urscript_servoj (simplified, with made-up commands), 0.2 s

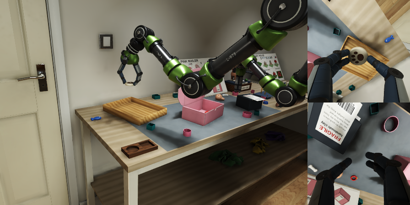R joints 2 14 112 -33 -99 -137, 545 -295 929, -1 0 -100, -52 85 0, 33, tips 0 -25 146, 12 24 146, -12 24 147. L joints 14 39 88 -16 -89 -159, 685 404 1024, 1 0 -100, 76 65 1, 40, tips 0 28 145, 12 -29 147, -12 -29 146. Torso joints 598. Base. Camera -257 910 1277, 78 -54 -32, -56 -83 3
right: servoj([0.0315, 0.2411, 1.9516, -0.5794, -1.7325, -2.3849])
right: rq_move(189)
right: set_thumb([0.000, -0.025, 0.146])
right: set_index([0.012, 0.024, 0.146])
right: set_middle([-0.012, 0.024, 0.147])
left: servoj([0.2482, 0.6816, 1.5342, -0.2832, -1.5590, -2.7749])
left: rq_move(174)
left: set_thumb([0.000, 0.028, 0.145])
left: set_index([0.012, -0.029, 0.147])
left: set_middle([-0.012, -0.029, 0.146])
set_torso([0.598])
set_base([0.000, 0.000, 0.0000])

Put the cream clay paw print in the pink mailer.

left: servoj([0.1347, 0.5853, 1.7109, -0.3476, -1.6624, -2.7343])
left: rq_move(204)
left: set_thumb([0.000, 0.021, 0.144])
left: set_index([0.012, -0.022, 0.146])
left: set_middle([-0.012, -0.023, 0.145])
set_base([0.000, 0.000, 0.0001])
